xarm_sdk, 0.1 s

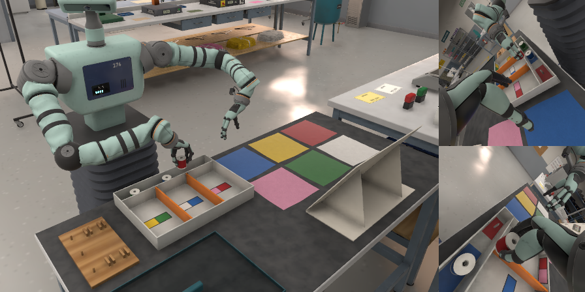R 348 119 110, 0 0 -100, 1 100 0, 28, tips 12 18 104, 18 59 105, 3 59 105. L 381 338 176, 0 0 -100, -22 98 0, 81, tips 13 10 103, 18 -89 104, 3 -89 105. Base. Camera 1342 -539 856, -66 56 -50, 65 76 0
right.set_servo_cartesian([348.2, 119.2, 109.6, -179.9, -0.1, 179.7])
right.set_gripper_position(299)
right.move_thumb(12.3, 18.0, 104.3)
right.move_index(18.1, 59.3, 105.3)
right.move_middle(3.1, 58.6, 105.0)
left.set_servo_cartesian([380.9, 337.6, 175.6, -179.8, 0.1, -167.3])
left.set_gripper_position(850)
left.move_thumb(12.7, 10.3, 103.3)
left.move_index(17.8, -89.0, 104.3)
left.move_middle(3.4, -89.5, 105.3)
base.move(0.0, 0.0, 0.0)

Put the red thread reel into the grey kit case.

right.set_servo_cartesian([336.7, 151.9, 110.0, -180.1, 0.0, 179.7])
right.set_gripper_position(143)
right.move_thumb(14.4, 37.0, 99.3)
right.move_index(17.4, 45.8, 101.5)
right.move_middle(3.4, 53.2, 103.2)
left.set_servo_cartesian([380.9, 337.4, 175.7, -179.8, 0.1, -167.3])
base.move(0.0, -0.1, 0.0)
